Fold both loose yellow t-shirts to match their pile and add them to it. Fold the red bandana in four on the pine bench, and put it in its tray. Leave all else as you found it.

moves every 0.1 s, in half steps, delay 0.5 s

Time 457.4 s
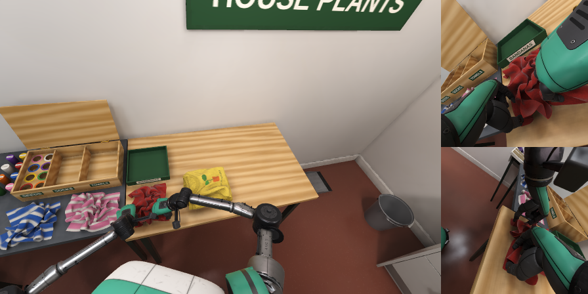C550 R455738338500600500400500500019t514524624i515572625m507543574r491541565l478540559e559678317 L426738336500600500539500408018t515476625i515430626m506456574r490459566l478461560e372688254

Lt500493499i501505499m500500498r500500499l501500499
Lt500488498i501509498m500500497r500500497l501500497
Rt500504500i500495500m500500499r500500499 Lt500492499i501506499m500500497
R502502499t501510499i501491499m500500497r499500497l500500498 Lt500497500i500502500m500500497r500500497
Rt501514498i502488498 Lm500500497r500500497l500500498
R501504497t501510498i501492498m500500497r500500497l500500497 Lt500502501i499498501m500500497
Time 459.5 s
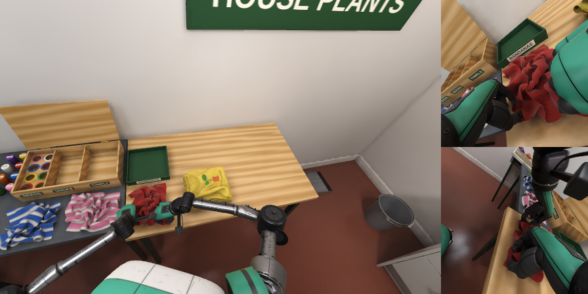C550 R459738333500600500400500500009t514529624i515564625m506543571r490541563l478539557e564678315 L426738336500600500539500408007t515468624i515437625m507456572r491459564l478460558e372688254

Rt500499500r500500501 Lt500503501i500498501r500501501l501500501
R500504500i500501500m500500501l500500501 L497504499t500504501i500497501m500500501
R500504500t500496500i500503500m500500502r500500502 L497504497t500505501
Ri499504500r500499501 Li499497500m500500501r499500501l500501501
Rt500496501i499504500 Lt499505500i499497500
Rt500498501i499502500 Lt499503500i499498500
L497504497
R502504499t500500501i500499500 Lt499500500
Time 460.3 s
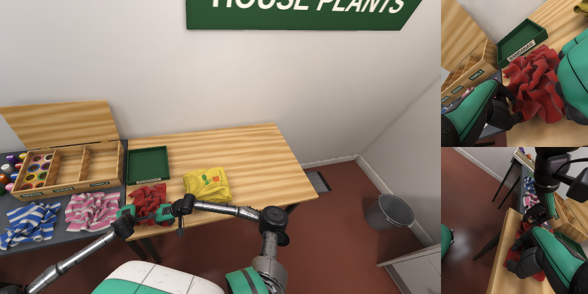C550 R460738331500600500400500500011t515528624i516565625m506543573r490541565l479539559e565678315 L426738336500600500539500408008t516470624i516436625m506457573r491460565l479460559e372688254

Rt501503499i501496499 Lt500499500i500501500
Rt501509498i501491498m500500498r500501498l500500499 L497504499t501493499i501506499m500500498r500500498l500499498
R500504500t502514496i502486496m500500497r500500497l500500497 Lt501488497i502511497m500500497r500500497l501500497
Rm500500497 Lt501486496i502513496m500500497
Rt501508498i501492498m500500497r500500497 L499502498m500500497r500500497l501499497
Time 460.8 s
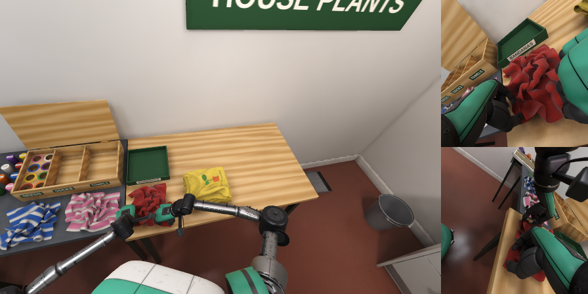C550 R460738331500600500400500500013t515527624i515568625m506543574r490540566l479539559e565678315 L426738335500600500539500408012t515472624i515434625m506456574r490460566l479461560e372688253

Rt500504499m500500497r500500497l501501498 L499500498i500505499m500500497r500500497l501500497
Rm500500497l501501498 Lt500496499m500500497
Rt500505499i500495499m500500497r500500497l501501498 L499500498m500500497r500500497l500500498
Ri501495499m500500497l500500498 Lt501495499i501505499m500500497l500500498
Rt501506499i501494499m500500497r500501497l500500498 Lt501494499m500500497r500499497l500500498
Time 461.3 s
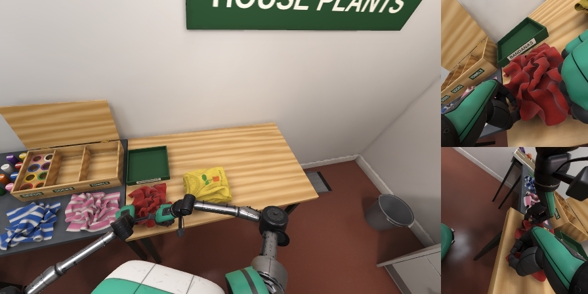C550 R460739331500600500400500500000t516540621i517555622m506543571r490540563l479540557e565678315 L425738335500600500539500408000t516461621i517445622m506456571r490460563l479461557e372688253

R501500497t500507498i501493498m500500497l500500498 Lm500500497l500499498
Rm500500497l500501498 L499500498t500493498i501506498m500500497r500499498
Rt500508497i501492497m500501498r499501498 Lt500493498i501507498m500499498r500499499
Rm500501498 Lr500499499l500499499
Rm500501499r499501499 Lt500492498m500499499r500499499
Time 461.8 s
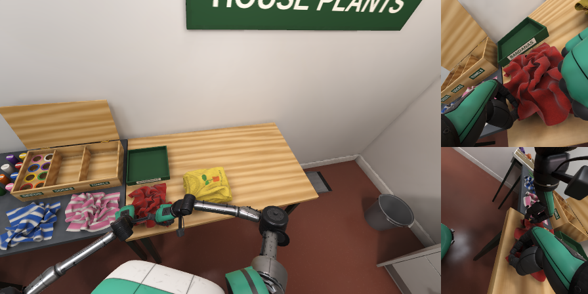C550 R460739331500600500400500500000t516540622i517554623m507543567r491540559l479540554e565678315 L425738335500600500539500408000t516460622i517446623m506456567r490460559l479460553e372688252

Rm500501499r500502499 Li501508497r500499499l500499499
L498502501t500491497r500499499
Li501509497r499498499
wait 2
Lt501491497
hold
Lt501490497
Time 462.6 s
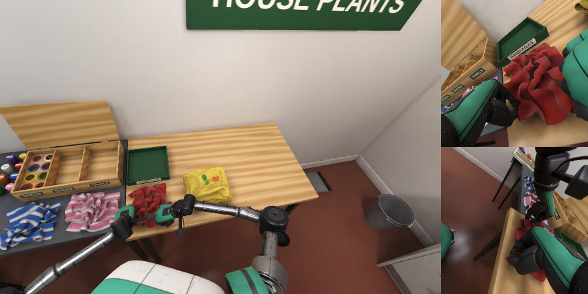C550 R460739331500600500400500500000t516540622i517554623m507545563r490543556l478541551e565678315 L425738335500600500539500408000t516460623i517446624m507455563r490458556l478458551e372688252

hold
L499502498
R500498500500504500500 L499500498500502500500i502510496
R501494502500508500500 L499498498500506500500
R501488504500510500500 L499490496500508500500
R501482504500510500500 L496484495500508500500
R504476505500510500500 L496476495500508500500
R505472507500510500500 L497472493500508500500
R506468509500510500500 L496466491500508500500
R506464509500510500500e508480503 L494464490500508500500
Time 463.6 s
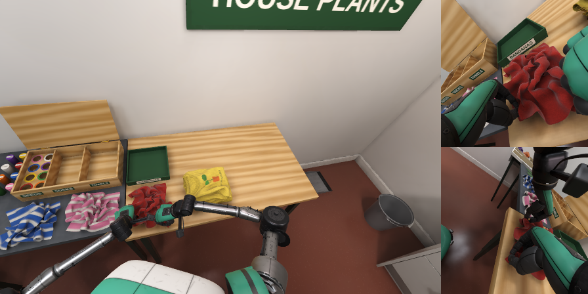C550 R460738331500600500400500504000t516540622i517554623m507545563r490543556l478541551e566678315 L425738334500600500536500407000t516459623i517445624m507455563r489457556l478458551e371688252

R506458509500510500500 L494462490500508500500
R506458509500508500500 L494460490500506500500
R505470507500506500500 L497470493500504500500
hold
hold
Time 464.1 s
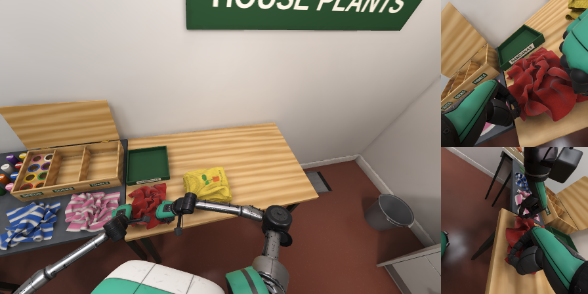C550 R461732333500600500401500513000t516540622i517554623m507545563r490543556l478541551e567676314 L424731332500600500530500404000t516459623i517445624m507455563r489457556l478458551e368685250

R500500500
hold
hold
hold
R503478507500502500500 L496478501502502499500
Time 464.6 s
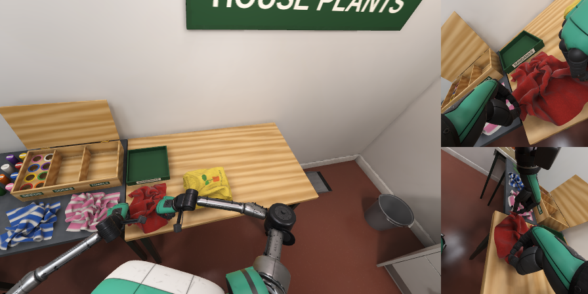C550 R462725334500600500402500518000t516540622i517554623m507545563r490543556l478541551e569672315 L423725331500600500526500403000t516459623i517445624m507455563r489457556l478458551e366681248

R504458516501504502500 L493456505504504500500
R506444519501506504500 L491444506505504502500e489474500
R505446517 L493446503505504502500
R507446519501504502500 L493446503504504500500
R506448519501504502500 L493448505504504500500
R507448517500506504500 L493448505504504500500
R507448517500506504500 L493448503504504500500
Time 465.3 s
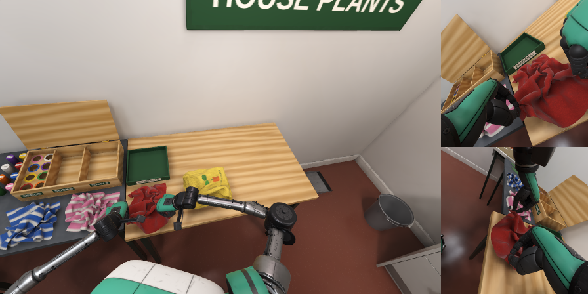C550 R463721336499600500402499519000t516540622i517554623m507545563r490543556l478541551e570671315 L422721331500600501525501403000t516459623i517445624m507455563r489457556l478458551e365680247

R507448517501506502500 L491448506504504500500
R506450515501504502500e503474503 L491448506505504502500
R505450513501504504500 L493450505505504502500
R508452514502506506500 L493450503507504501500
R508450514503506507500 L493450503509504501500
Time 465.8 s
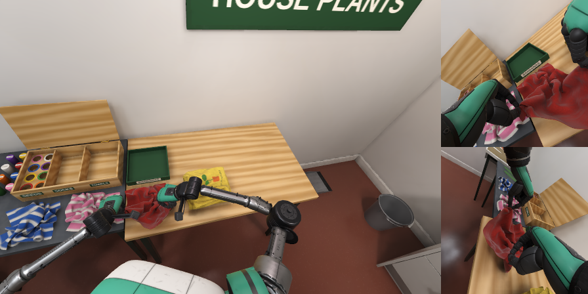C550 R464707340497600501403497523000t516540622i517554623m507545563r490543556l478541551e571666315 L420708333499600506521506402000t516459623i517445624m507455563r489457556l478458551e364675248

R508450514503506507500 L493450503509504501500
R507452512503506507500 L493452503509504501500e496480495
R507454512503506507500 L491452506510502503500e493480494
R507452512503506507500 L493454505510504503500
R507452512503506507500 L493454503509504501500
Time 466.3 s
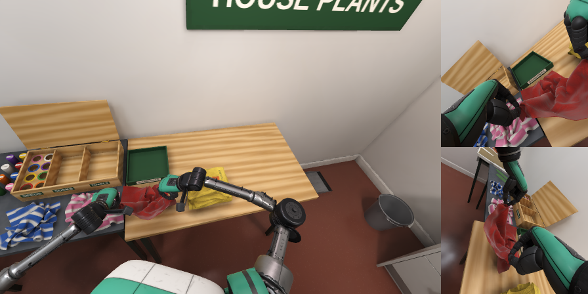C550 R466695344494600502404493528000t516540622i517554623m507545563r490543556l478541551e572661315 L418695334498599511517511402000t516459623i517445624m507455563r489457556l478458551e362671248

R507454512502506506500 L493454503509504501500
R507454512502506506500 L491452504509504501500
R507454512501506508500 L491454506509504501500
R507454512501506508500 L493454503511502500500
R508456510503506507500 L493456503512502502500
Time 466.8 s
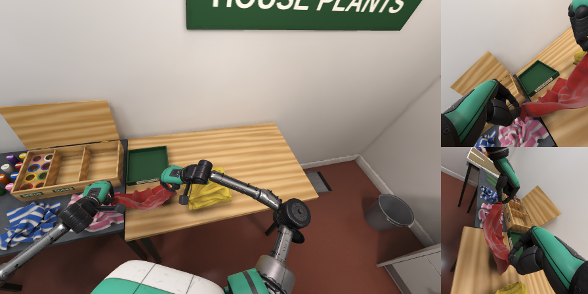C550 R467683348487599505406486532000t516540622i517554623m507545563r490543556l478541551e575658314 L416683336497598519514519403000t516459623i517445624m507455563r489457556l478458551e361666246

R507456508503506507500 L493454503510504503500
R507454508503506507500 L491456506509504501500
R508458510502506506500 L493460505509504501500
R505474507501504504500 L496474501t500490496
hold
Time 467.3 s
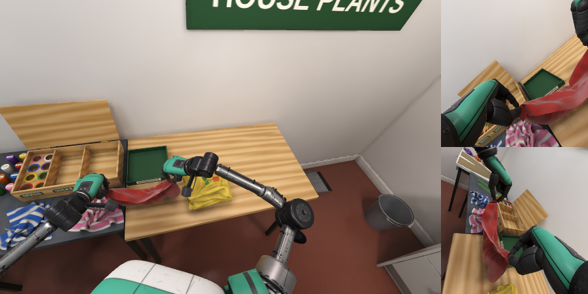C550 R469671351481598508409480537000t516540622i517554623m507545563r490543556l478541551e576656314 L414671337497596527511527404000t516459623i517445624m507455563r489457556l478458551e360664245

L500498500
hold
hold
hold
hold
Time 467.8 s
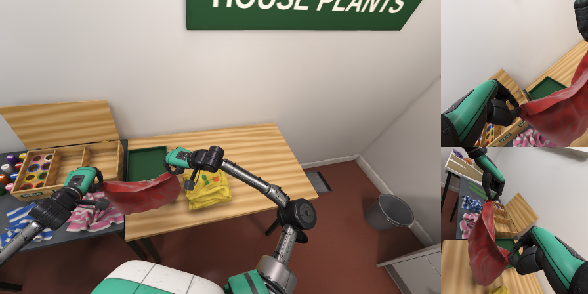C550 R470661353477597511412474541000t516540622i517554623m507545563r490543556l478541551e576653313 L412661338497594534508534406000t516459623i517445624m507455563r489457556l478458551e360662245

hold
hold
hold
hold
hold
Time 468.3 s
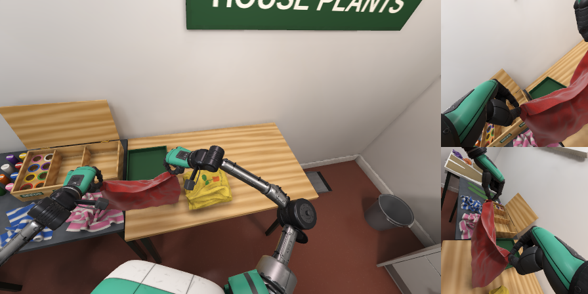C550 R470661354476597511413474541000t516540622i517554623m507545563r490543556l478541551e576653313 L412661338497594534508534406000t516459623i517445624m507455563r489457556l478458551e360662245

hold
hold
hold
hold
hold
